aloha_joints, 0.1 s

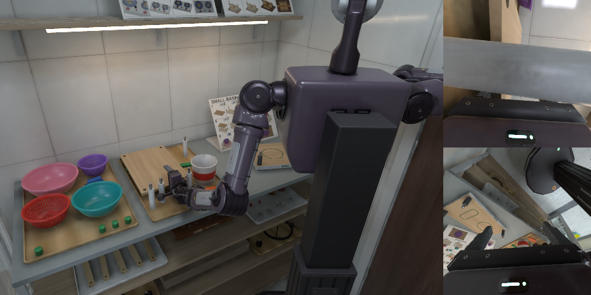R joints 3 102 -4 137 -58 20 63, 341 -230 298, 8 41 -91, -98 17 0, 110. L joints -29 11 22 81 13 21 -63, 383 556 60, 86 50 -10, 8 5 100, 75. Torso joints 857. Base. Camera -746 338 823, 88 -2 -48, -1 -100 2
[-0.504, 0.198, 0.392, 1.420, 0.222, 0.375, -1.101, 0.68, 0.058, 1.782, -0.072, 2.395, -1.018, 0.351, 1.091, 1.00, 0.857, 0.000, 0.000, 0.000]

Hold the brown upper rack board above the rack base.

[-0.501, 0.196, 0.393, 1.414, 0.222, 0.385, -1.097, 0.35, 0.057, 1.782, -0.071, 2.394, -1.018, 0.352, 1.090, 1.00, 0.857, 0.000, 0.000, 0.000]
